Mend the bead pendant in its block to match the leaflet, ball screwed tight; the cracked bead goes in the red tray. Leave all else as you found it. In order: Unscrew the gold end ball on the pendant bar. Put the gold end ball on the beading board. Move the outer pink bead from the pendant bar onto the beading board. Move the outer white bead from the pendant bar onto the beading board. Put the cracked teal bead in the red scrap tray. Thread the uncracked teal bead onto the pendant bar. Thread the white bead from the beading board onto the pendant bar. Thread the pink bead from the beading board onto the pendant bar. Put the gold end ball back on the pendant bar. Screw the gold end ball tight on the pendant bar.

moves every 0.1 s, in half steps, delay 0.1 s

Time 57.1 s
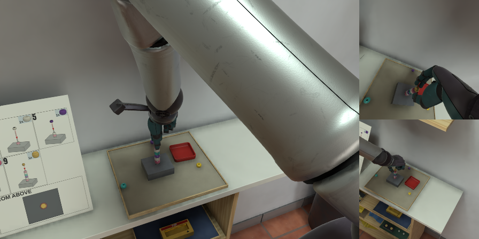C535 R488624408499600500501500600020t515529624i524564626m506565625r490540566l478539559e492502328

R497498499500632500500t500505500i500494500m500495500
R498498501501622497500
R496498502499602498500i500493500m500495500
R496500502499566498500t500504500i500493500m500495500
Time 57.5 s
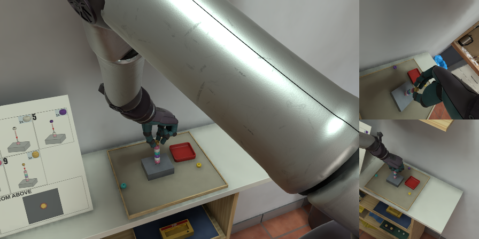C535 R488624408500600500571500571012t515533624i524559626m506560625r490540566l478539559e486508326

R498500501500532500500t500504500i500498499m500495500
Rt500504500m500495500
Rt500502499i499495498m500499499
Rt501506498i499492499m500497498r500500499l501500499
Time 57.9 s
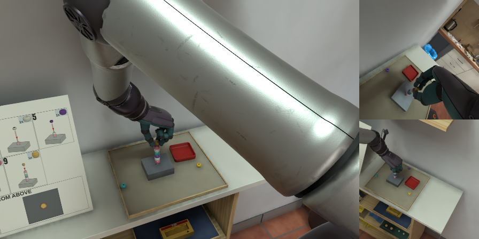C535 R487624408500600501584500554007t515535625i524558626m506557626r490540566l478539559e485513328

Rt501507497i499492498m500496497r500500497l501500497
hold
R502498499500484500500t501507498r500500497
R501498497500456500500t501508498i498494498r500500497l500500498e509474491
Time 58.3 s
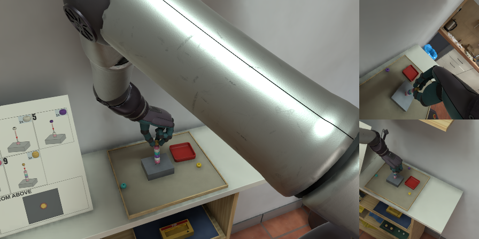C535 R487625409500600500584500555005t515535624i525555626m506557625r491540563l479539557e485513329

R501498497500424500500t501509497m500496498l500500498
R503498496500398500500t501508498r499500497l500501498
R503498496500382500500t501509497i498493498r499500497l501501498
R503498496500376500500t501510497i498492498m499495498l500501498
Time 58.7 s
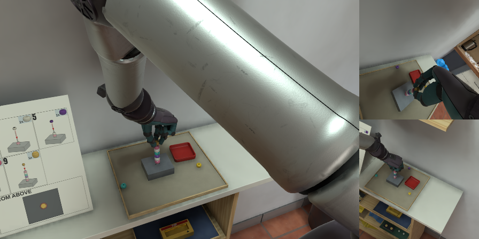C535 R487625409500600500551500586005t515535624i524555626m507557625r490540560l479540554e487507326

R503498496500374500500r500501498l500501498
R505498497501374502500r500501498l500501498e537486538
R505498497499374503500t502511497i498493497e548494556
R505498497499374503500
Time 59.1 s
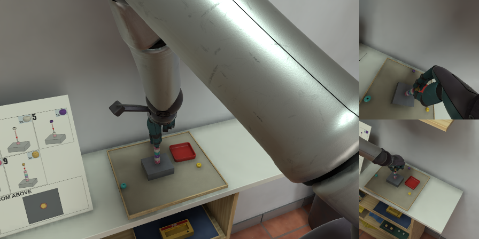C535 R487625408501600500478500598005t515536624i524554626m506556625r490541557l478541552e491503328

R508498498500374500500r500502499
R506498499501372502500e552528573
R506498499498372501500
R506498499498374501500
